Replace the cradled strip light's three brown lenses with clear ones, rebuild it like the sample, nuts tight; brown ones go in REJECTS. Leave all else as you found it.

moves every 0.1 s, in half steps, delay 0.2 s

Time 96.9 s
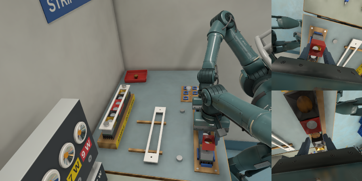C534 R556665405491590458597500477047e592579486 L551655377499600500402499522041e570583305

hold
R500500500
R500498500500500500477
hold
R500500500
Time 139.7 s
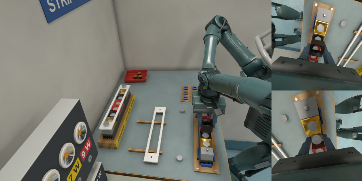C534 R562668429500600500597500477044e590585492 L556655399500600500403500523041e570574329

R500454506
R501436516
R503440541502500499497 L503500508
R509464571 L505500521
R513484593 L510498547
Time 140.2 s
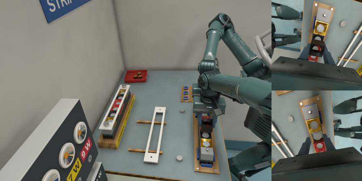C534 R562656433500600500597500477044e597584497 L556655400500600500403500523041e570574330

R513492599 L516498573
R513492599 L521498586
R512492597 L520496588
R512492597502502499500e555570557 L518498583
R511490595 L515502569
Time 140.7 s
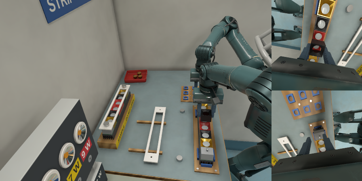C534 R566652458500600499597500477041e613597516 L560655418500600499403500523041e570574347

R511492583 L510508547
R507494559 L506512523
R503498535 L502514506
R501498515
L500502500
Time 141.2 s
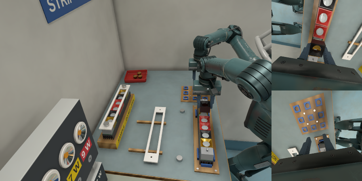C534 R568651477500600500597500477041e624610525 L563657429500600500403500523041e570576358

hold
hold
hold
L500508500
L498516501
L498526501
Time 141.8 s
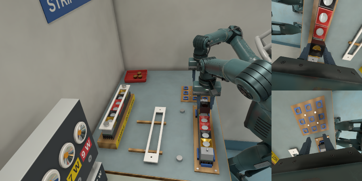C534 R568650477500600500597500477041e624610525 L563658429500600500403500523041e570576358

L497534499
L498536501
L500534500
L500528500
L500522500
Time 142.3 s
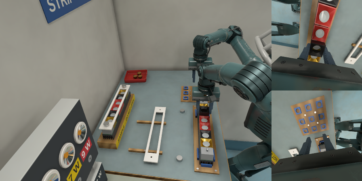C534 R568650477500600500597500477041e624610525 L563666429500600500403500523041e568579360

L500520500
L500522500
L500528500
L500536500
L500538500
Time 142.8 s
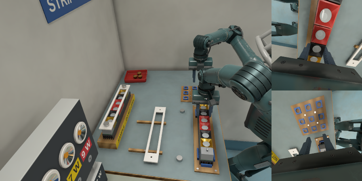C534 R568650477500600500597500477041e624610525 L563669429500600500403500523041e568579361

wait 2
L500526500
L500516500
L500504500
L500496500
L500494500
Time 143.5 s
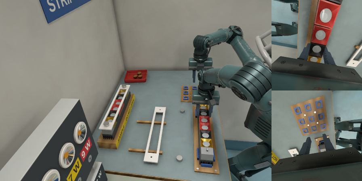C534 R568650477500600500597500477041e624611525 L563669429500600500403500523041e568579361

hold
hold
hold
L499500498
L499502498498500501518
hold
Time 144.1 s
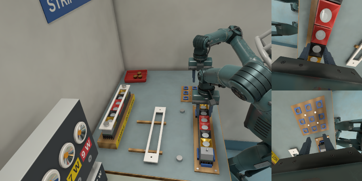C534 R568650477500600500597500477041e624610525 L563669429500600501403500523041e568579361

hold
hold
L501498502
L502480499
L497460499
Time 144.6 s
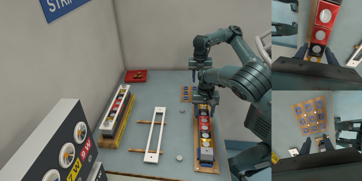C534 R568650477500600500597500477041e624610525 L563669429500600500403500523059e568579361

L475444489
L451442479500500500520
L424464469
L405492463
L395506460499500498500
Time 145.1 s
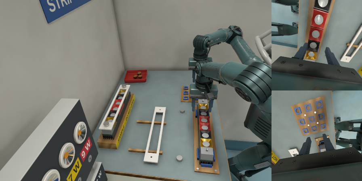C534 R568650477500600500597500477041e624610525 L558658427500600500403500523061e568577356

L395508458
L397508457
L397506457
L395506460
L397506459
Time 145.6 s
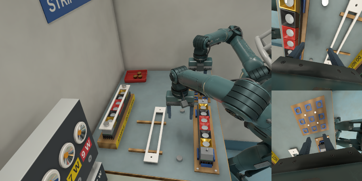C534 R568650477500600500597500477041e624610525 L528658416501600500403501523079e556586347

L409510463
L424514469
L452518483
L478520493
L493512498
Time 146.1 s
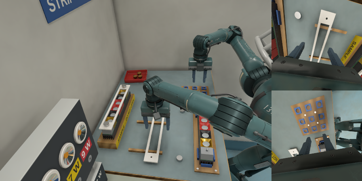C534 R568650477500600500597500477041e624610525 L505661407501600500403501523079e550594346

L497504499
hold
hold
hold
hold
L503510516
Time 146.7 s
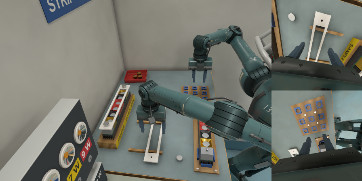C534 R568650477500600500597500477041e624610525 L502663406501600500403501523079e549596347

L508522535
L514538559
L516550573501500502500
L513560563
L508558542
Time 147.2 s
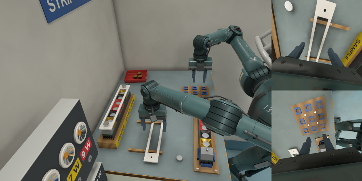C534 R568650477500600500597500477041e624610525 L505671417500600500403500523079e548601356

L502546518
L502530506
L502514499
L500504500
hold
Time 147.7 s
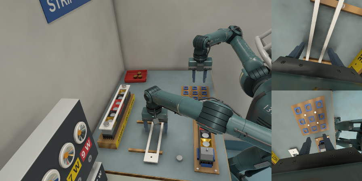C534 R568650477500600500597500477041e624610525 L506681423500600500403500523079e546606360

hold
L500500500500500500465
hold
hold
hold
hold
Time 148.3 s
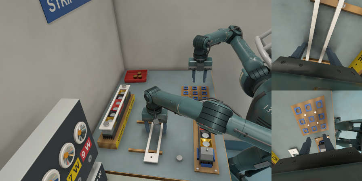C534 R568650477500600500597500477041e624610525 L506681423500600500403500523061e546606360

hold
hold
hold
L500480500
L502454499
L506422500
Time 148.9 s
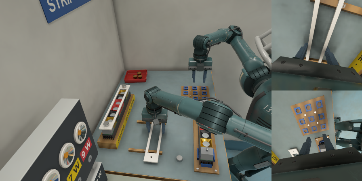C534 R568650477500600500597500477041e624610525 L506680423500600500403500523057e546606360

L516404499
L544408491
L572428488e535430465
L594458485e539432459
L604480483
